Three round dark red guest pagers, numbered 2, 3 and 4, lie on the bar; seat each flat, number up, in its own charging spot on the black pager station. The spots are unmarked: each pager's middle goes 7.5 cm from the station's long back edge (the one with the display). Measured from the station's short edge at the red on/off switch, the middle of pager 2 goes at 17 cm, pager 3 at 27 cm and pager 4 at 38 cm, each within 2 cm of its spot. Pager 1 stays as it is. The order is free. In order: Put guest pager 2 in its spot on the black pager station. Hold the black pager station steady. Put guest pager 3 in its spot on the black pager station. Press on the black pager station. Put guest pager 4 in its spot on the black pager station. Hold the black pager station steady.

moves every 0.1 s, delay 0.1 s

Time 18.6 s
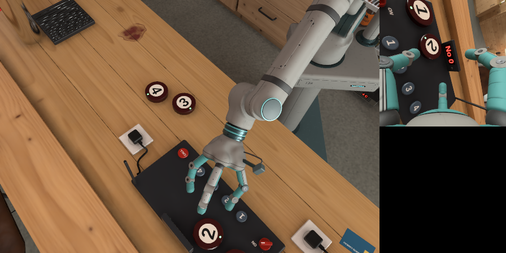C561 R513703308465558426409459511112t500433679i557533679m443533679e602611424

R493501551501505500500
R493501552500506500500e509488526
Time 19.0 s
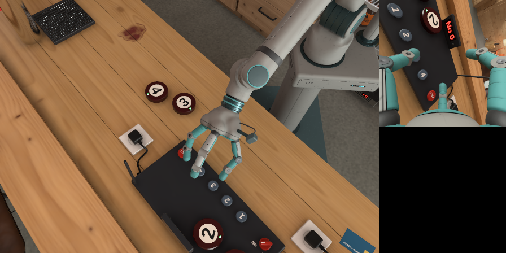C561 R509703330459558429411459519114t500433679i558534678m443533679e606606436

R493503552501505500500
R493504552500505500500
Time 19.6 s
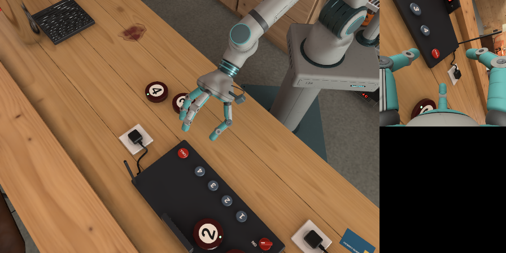C561 R504705365450558435414459529114t500433679i558534678m443533679e614604451

R492507550500506499500
R493507549501506500500
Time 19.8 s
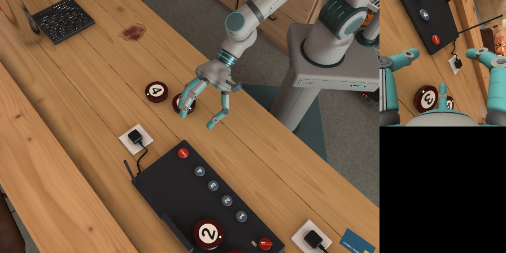C561 R502706376448558437415460533114t500433679i558534678m443533679e617604454

R494508547501505500500
R494507542500505500500
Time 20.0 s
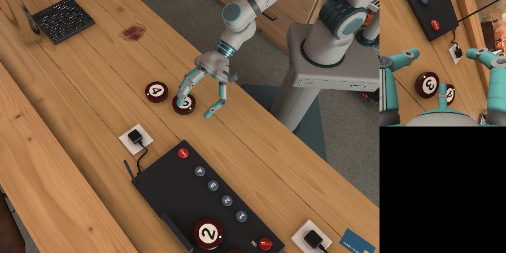C561 R500708387446558439416459536114t500433679i558534678m443533679e619604456

R495506533500504500500
R496503523
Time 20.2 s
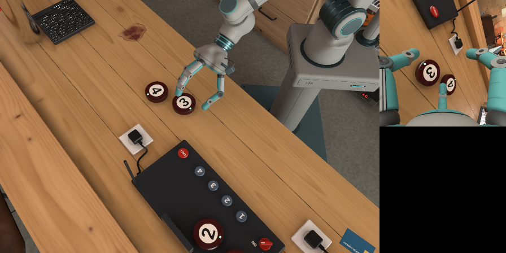C561 R499709396444558441417459539114t500433679i558534678m442533679e620605458

R498502511501501500500
hold
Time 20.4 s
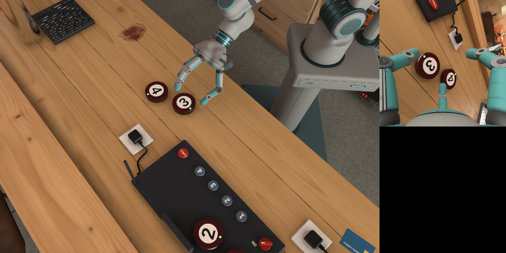C561 R498710400443558441418459540114t500433679i558534678m442533679e620605458

R500500499500501500500
hold
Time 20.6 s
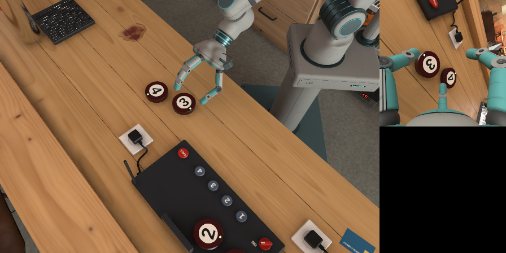C561 R498710400443558442418459540114t500433679i558534678m442533679e620605458

hold
R496505496
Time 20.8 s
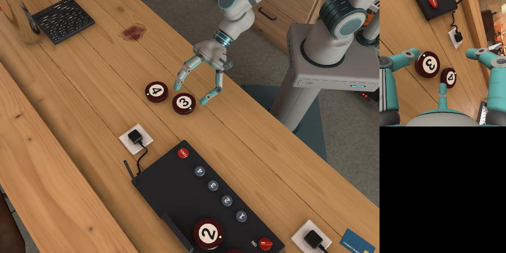C561 R498710400443558442418459541114t500433679i558534678m442533679e620605458

R492512492
R490518490
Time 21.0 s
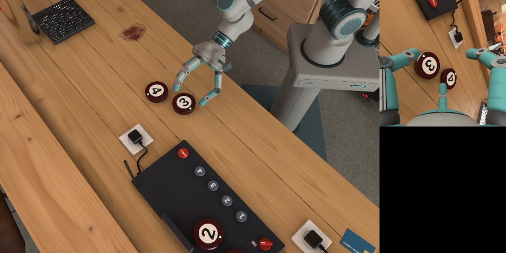C561 R497712399443558442418459540114t500433679i558534678m442533679e619606458

R490520490t500506499i495497500m505497500
R493518493t500512499i490493500m511494500
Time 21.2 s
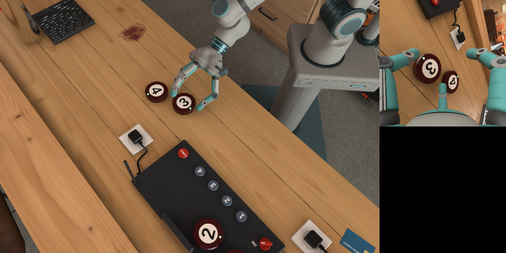C561 R494716396443558442418459540114t500433679i558534678m443533679e615607457

R497514497t500512500i490494500
R499508499t500512500i490494500m510494500
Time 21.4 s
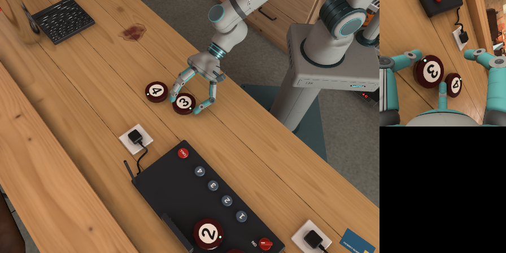C561 R493720395443558442418459540099t500441678i552530679m449530679e611609456

R500504500t500504500i494497499m506496499
R500502500t500516496i480488494m521485494
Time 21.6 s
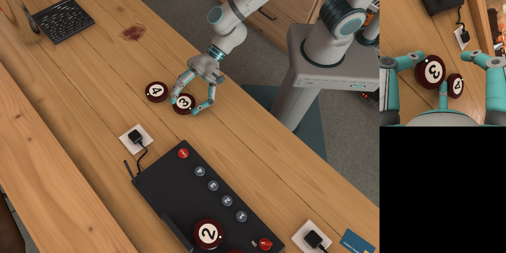C561 R493721395443558442418459540090t500445679i546527679m452530679e610610455

R500503500t500528491i467481486m535476485
Rt500532489i466480484m539472481
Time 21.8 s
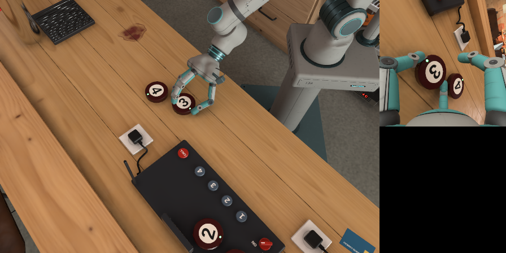C561 R493722395443558442418459541080t500446678i536521676m455531678e610611455

Rt500534488i476486488m537467480
Rt500534489i492495498m528462483
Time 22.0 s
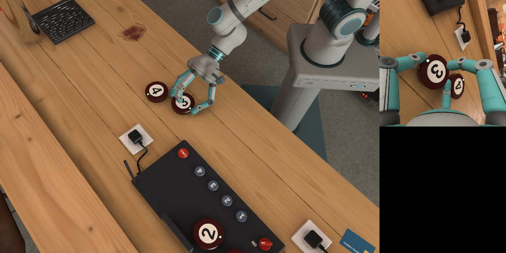C561 R493722395443558442418460541059t500448678i514508665m466536676e610611455

R500499500t500529492i505503506m517462489
R500495500t500523495i514508510m508464493
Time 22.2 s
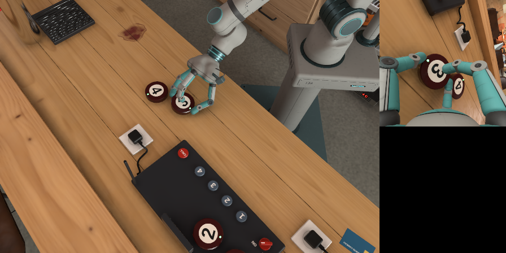C561 R493722395443558442418460541054t500448678i509505664m468537676e610611455

R499489500t500516496i518511509m501468496
R499480497t501514497i517510507m500476497
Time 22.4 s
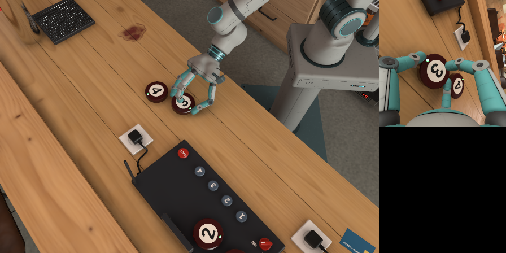C561 R493721395443558442418460541063t500446679i517510670m463533678e610610455

R500475495t501512498i514508505m502482498
R500475493t501514497i507504502m508482496
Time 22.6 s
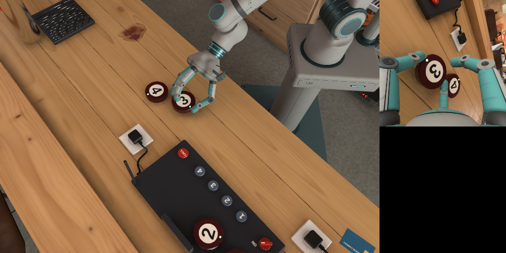C561 R493718395443558442418459541072t500445679i526515674m456530679e612609456

R500480493t501520495i495497498m519478493
R500488495t501528492i483490492m530473487
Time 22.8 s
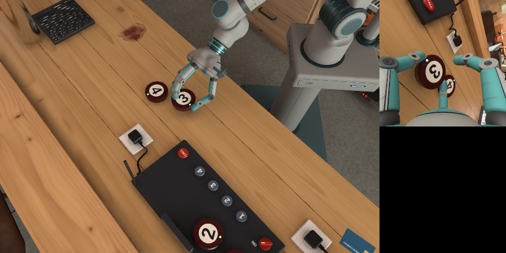C561 R493711393442558442418459541078t500446679i532519676m453529679e614607456

Rt500531490i481489490m534471484
Rt500529491i488493494m531470485
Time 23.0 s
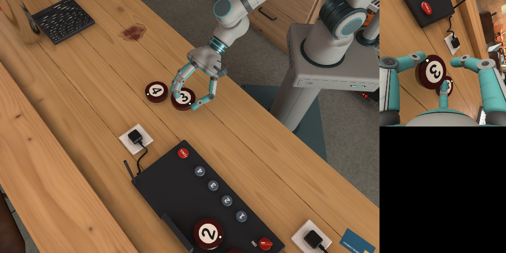C561 R493709392443558442418459540068t500447679i522513672m456531679e615606456

Rt501525492i501501501m522470488
R500499499t501519495i511507507m512471493
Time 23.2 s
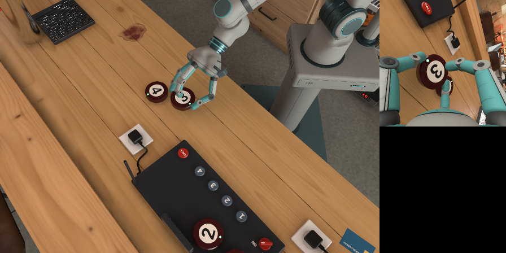C561 R493709392443558442418459540062t500448679i515508667m459533679e615606456

R500497489500498500500t501514497i516509508m507476496
R500495477500496500500t501512498i514508506m505480497
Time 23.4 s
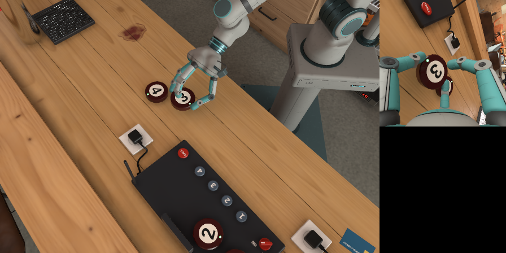C561 R493709391443558442418459540068t500447679i521513672m457532679e615606456

R500493464500495500500t501512497
R501491456500494500500t501517496i499499499m516479494
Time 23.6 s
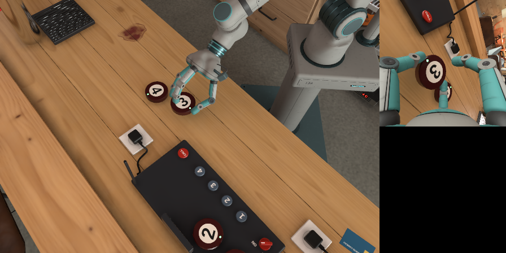C561 R493708385445558440417459537076t500447679i530517676m453530680e614605455

R501490450500493500500t501523494i490494495m525475490
R502492448500493500500t501526492i486492493m529473487
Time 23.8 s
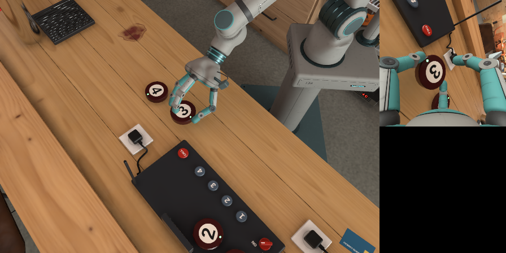C561 R494706374448558437415459533076t500447679i530517675m452529680e612605452

R502493447500493500500
R502494447500493501500t501523493i497498499m524473489
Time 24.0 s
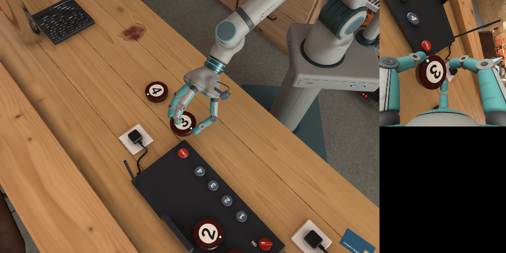C561 R494704362451558435413459528068t500448679i521512671m455531679e609606449

R503495447499493501500t501520494i504502502m519473491
R503496447499492500500t501518495i508504504m516474492
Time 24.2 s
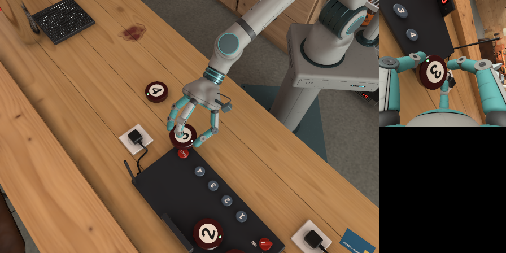C561 R495703350455558432412459524066t500448679i519511670m456532679e606606444

R502496447500492500500t501516496i508505504m514475494
R503496447500493500500t501516496m513476494
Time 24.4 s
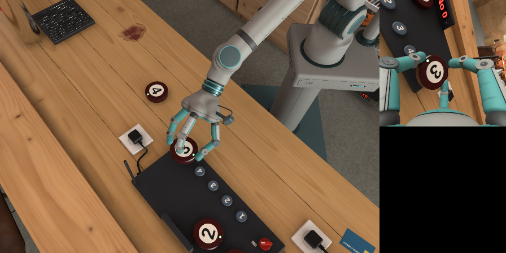C561 R496703338459558430411459518070t500448679i524513672m455531679e602608439

R503497447499493500500t501518495i501501500m516475493
R502500447499493501500t501520494i497498498m519474491
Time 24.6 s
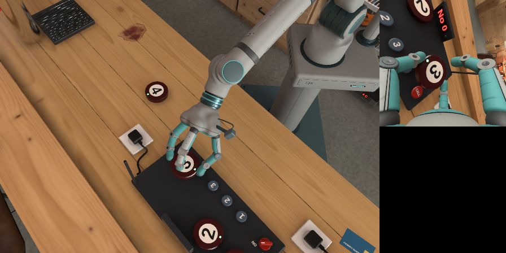C561 R497702326463558428410459513073t500447679i527516674m454530679e599610434

R499508452499493501500t501523494i494496497m522473490
R498518459499494500500t501524493i493496497m524472489
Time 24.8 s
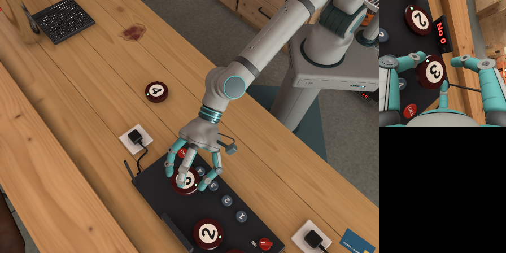C561 R497702315467558426409459509072t500447679i525515673m454530679e596614428

R496525472t501524493
R495525485t501523494i499499500m522472490
